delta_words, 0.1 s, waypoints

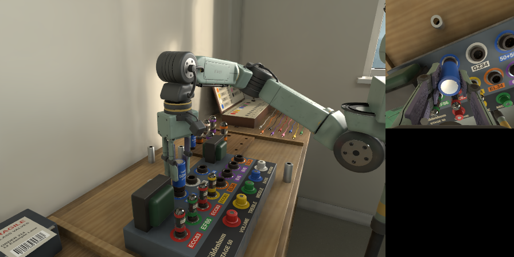R -37 288 537, -1 100 0, 78 1 63, 32. Base. Camera 432, 0 32 95, 100 1 0

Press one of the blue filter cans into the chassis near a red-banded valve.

R left 1 down 15 away 1 ccw 1 tipright 1 close 32 B500499500
